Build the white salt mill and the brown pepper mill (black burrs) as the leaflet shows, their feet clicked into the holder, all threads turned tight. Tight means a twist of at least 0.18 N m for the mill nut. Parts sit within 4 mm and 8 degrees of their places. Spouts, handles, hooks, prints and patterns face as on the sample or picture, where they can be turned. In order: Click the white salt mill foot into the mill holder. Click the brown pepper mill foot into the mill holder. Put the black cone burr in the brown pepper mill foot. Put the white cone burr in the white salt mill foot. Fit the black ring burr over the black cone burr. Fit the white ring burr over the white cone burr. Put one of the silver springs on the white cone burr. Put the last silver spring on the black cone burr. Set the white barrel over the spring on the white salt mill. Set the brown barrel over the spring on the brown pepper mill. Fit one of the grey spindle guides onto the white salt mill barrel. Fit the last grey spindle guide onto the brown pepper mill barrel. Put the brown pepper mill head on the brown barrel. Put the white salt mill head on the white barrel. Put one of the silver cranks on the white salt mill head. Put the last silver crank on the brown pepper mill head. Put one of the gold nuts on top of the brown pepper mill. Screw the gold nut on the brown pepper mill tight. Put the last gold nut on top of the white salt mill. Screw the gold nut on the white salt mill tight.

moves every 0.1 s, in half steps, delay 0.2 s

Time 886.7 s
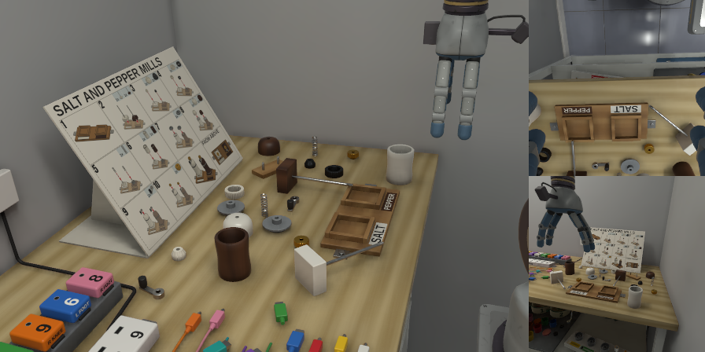C526 R568571447500600500464500407126t518426647i518574647m482574647r482426647e582471361

hold
B500495500
B500482500
B500466500
B500457500
B500460500
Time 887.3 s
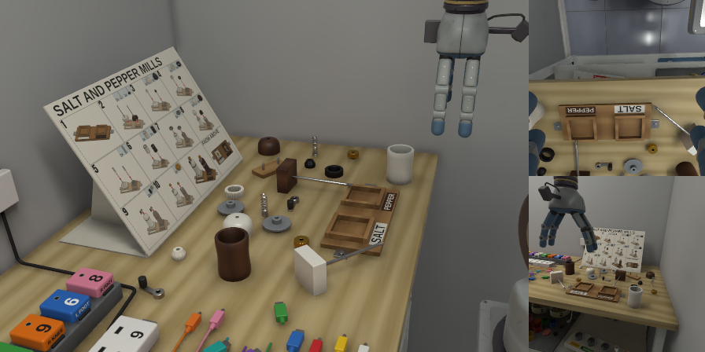C526 R570571452500600500464500407126t518426647i518574647m482574647r482426647e584471367

B500473500
hold
hold
hold
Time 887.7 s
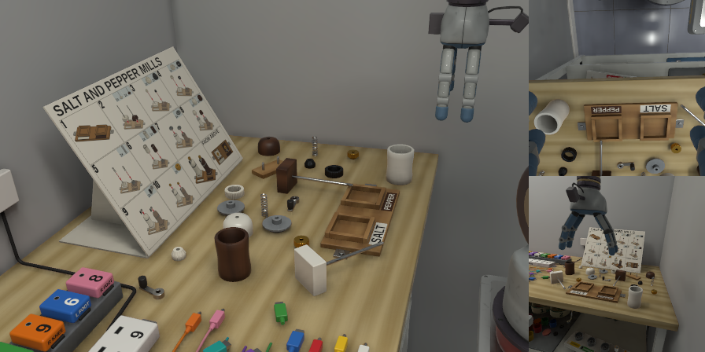C526 R575572464500600499464499407126t518426647i518574647m482574647r482426647e589471379

hold
hold
hold
R491482495499510497500t500501500i500499500m500499500r500501500
R478466490499522496500t500505500i500495500m500495500r500505500
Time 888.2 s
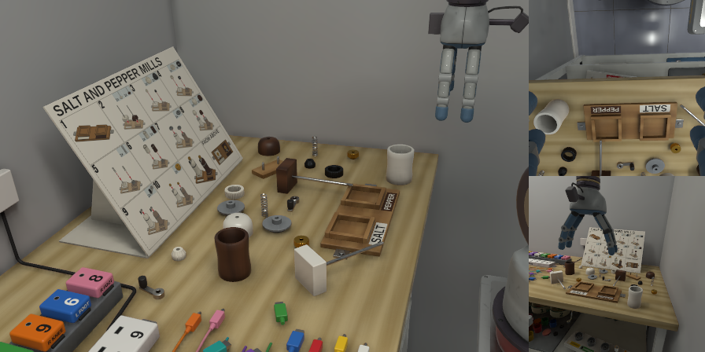C526 R575571463500600500464500407126t518426647i518574647m482574647r482426647e588471378

R455472478497538490500t500508500i500492500m500492500r500508500
R435496467496552486500t500510500i500490500m500490500r500510500
R426514464493562485500t500510500i500490500m500490500r500510500
R428524463490566486500t500508500i500489500m500489500r500511500
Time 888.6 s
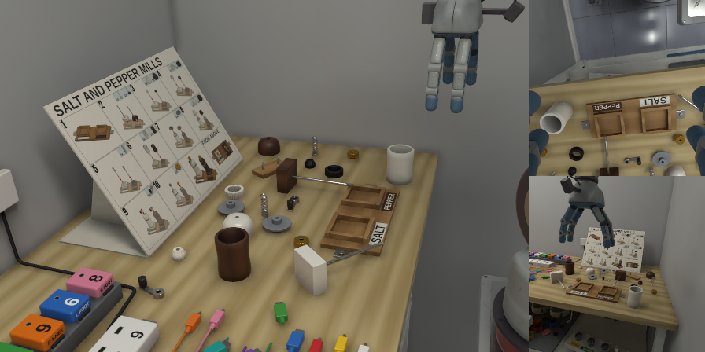C526 R568567460504600498447501415119t518432647i518567647m482567647r482433647e589471376

R433532467487568487500t500506500i500489500m500489500r500511500
R440534467487570487500t500505500i500489500m500489500r500511500
R445534469487570489500t500506500i500489500m500489500r500511500
R449536470484570490500t500507500i500489500m500489500r500511500
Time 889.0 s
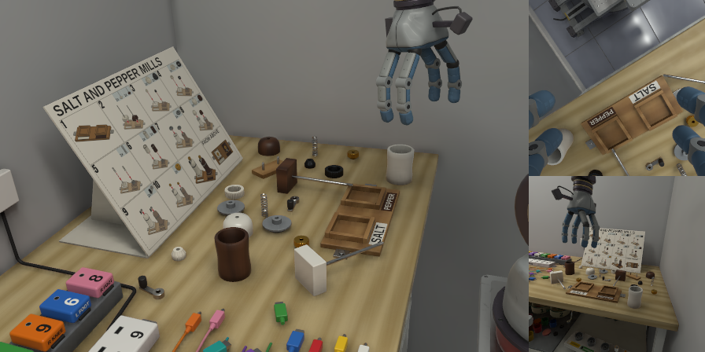C526 R554572453512598487415504447096t518443647i518554647m482554647r482446647e586471385

R450538468484568492500t500508500i500496500m500496500r500504500
R452538469483568494500t500508500i500496500m500496500r500504500
R453538465482568498500t500508500i500497500m500497500r500503500
R455542465481570500500t500500499i500494499m500494499r500506499
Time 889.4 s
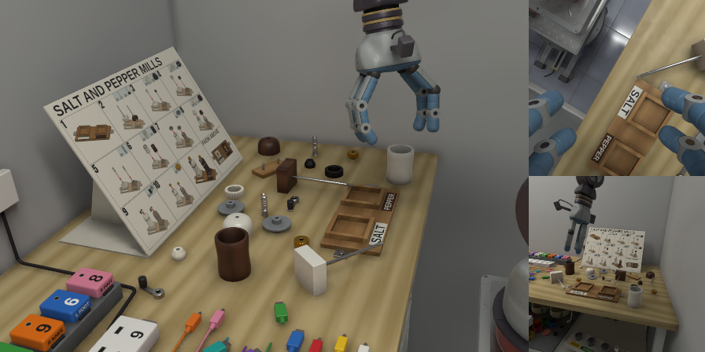C526 R544579446510595472401508492078t518451647i518544647m482544647r482456647e580472394

R453544463481570500500t500512499i500476496m500476496r500524496
R452546460480568502500t500499500i500499500m500499500r500501500
R449550457481568506500t500502500
R448554455482568509500t500502500i500508501m500508501r500492501
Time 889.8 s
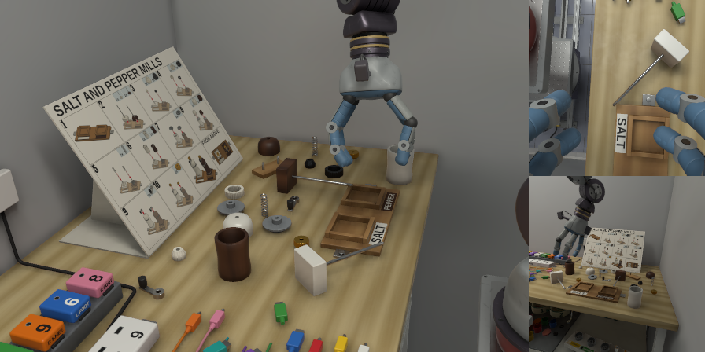C526 R534588438493591458409511539057t518459646i518532645m482532645r482468645e577473400

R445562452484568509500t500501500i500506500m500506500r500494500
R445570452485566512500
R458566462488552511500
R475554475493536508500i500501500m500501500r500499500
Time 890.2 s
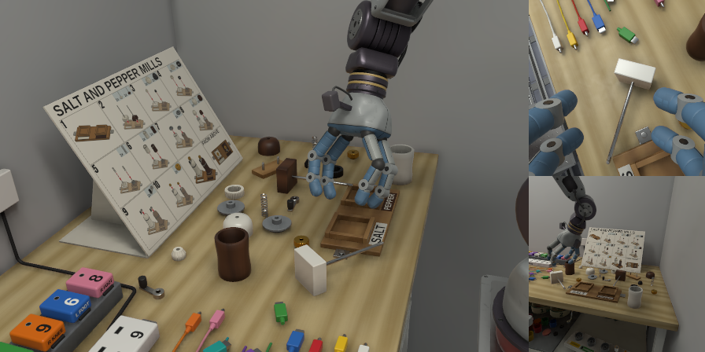C526 R522599428468584457436515575063t518460647i518539646m482539646r482461646e573474404

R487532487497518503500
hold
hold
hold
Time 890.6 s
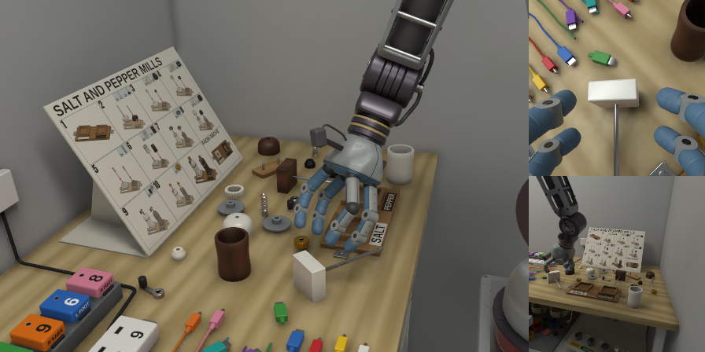C526 R516608424456581461454517587066t518459647i518541646m482541646r482459646e570476409

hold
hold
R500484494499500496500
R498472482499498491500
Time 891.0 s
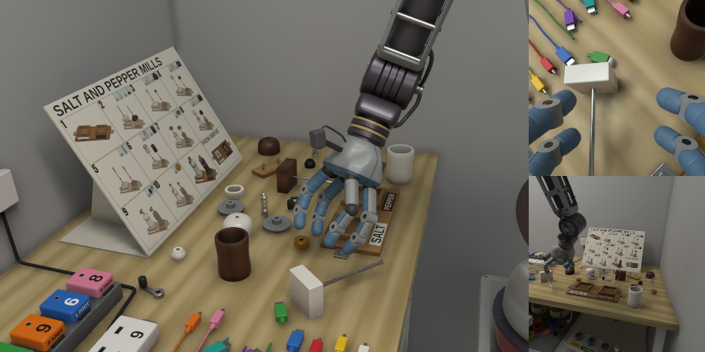C526 R516608424456581461453516587066t518459647i518541646m482541646r482459646e570476409

R493474459495496484500
R490490444493494477500
R490508448493496478500
R495520466495498484500
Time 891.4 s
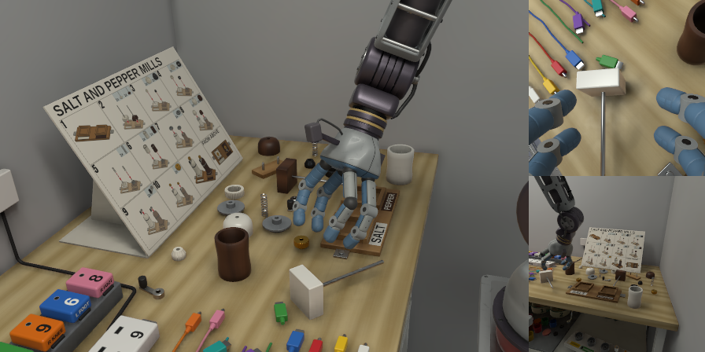C526 R516604419463583459453522586066t518459647i518541646m482541646r482459646e572474401

R497520484
R500508494499498497500
hold
hold
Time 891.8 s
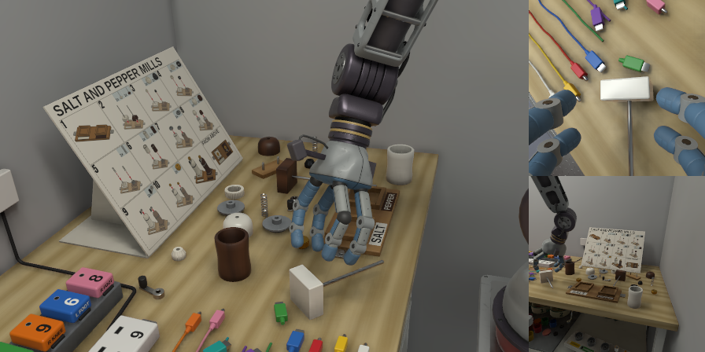C526 R515607412472585456455529584066t518459647i518541646m482541646r482459646e568475402

R499522497
R498544495
R498554495
R499546497
